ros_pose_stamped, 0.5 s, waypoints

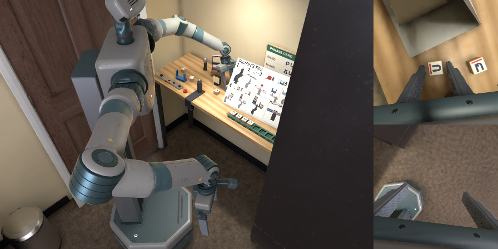R 357 -506 285, 8 -2 -100, -26 -96 0, 128. L 545 582 30, 14 -22 -97, -84 -54 0, 50. Base. Camera 316 -1027 1249, -3 71 -70, 100 0 -4
right_pose: {position: {x: 0.3568, y: -0.5060, z: 0.2851}, orientation: {x: 0.990, y: -0.133, z: 0.039, w: 0.004}}
right_gripper: {position: 0.1280}
left_pose: {position: {x: 0.5450, y: 0.5822, z: 0.0301}, orientation: {x: 0.870, y: -0.475, z: 0.113, w: 0.063}}
left_gripper: {position: 0.0498}
base: {forward: 0.0000, left: 0.0000, turn_left: 0.000}

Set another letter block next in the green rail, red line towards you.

right_pose: {position: {x: 0.3565, y: -0.5064, z: 0.2850}, orientation: {x: 0.990, y: -0.133, z: 0.039, w: 0.003}}
left_pose: {position: {x: 0.5449, y: 0.5816, z: 0.0345}, orientation: {x: 0.870, y: -0.476, z: 0.113, w: 0.063}}
left_gripper: {position: 0.0209}
base: {forward: -0.0001, left: 0.0000, turn_left: 0.000}
